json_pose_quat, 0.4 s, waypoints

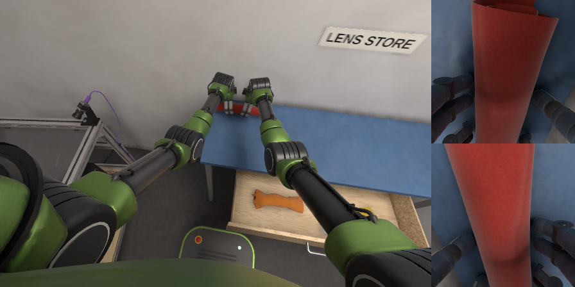R 775 -31 860, 1 17 -99, -100 4 0, 62, tips 0 -40 145, 12 39 146, -12 39 146. L 775 45 859, 0 -17 -98, 100 3 -1, 62, tips 0 40 146, 12 -39 146, -12 -39 147. Base. Camera 103 11 1600, 50 9 -86, 17 -99 0
{"right": {"position": [0.775, -0.031, 0.860], "rotation": [0.062, -0.690, 0.718, 0.060], "gripper": 0.062, "thumb": [0.000, -0.040, 0.145], "index": [0.012, 0.039, 0.146], "middle": [-0.012, 0.039, 0.146]}, "left": {"position": [0.775, 0.045, 0.859], "rotation": [0.061, 0.693, 0.716, -0.063], "gripper": 0.062, "thumb": [0.000, 0.040, 0.146], "index": [0.012, -0.039, 0.146], "middle": [-0.012, -0.039, 0.147]}, "base": [0.000, 0.000, 0.000]}

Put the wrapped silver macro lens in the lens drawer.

{"right": {"gripper": 0.052, "thumb": [0.000, -0.036, 0.145], "index": [0.012, 0.036, 0.146], "middle": [-0.012, 0.036, 0.146]}, "left": {"position": [0.776, 0.045, 0.859], "gripper": 0.037, "thumb": [0.000, 0.026, 0.144], "index": [0.012, -0.028, 0.145], "middle": [-0.012, -0.028, 0.146]}}
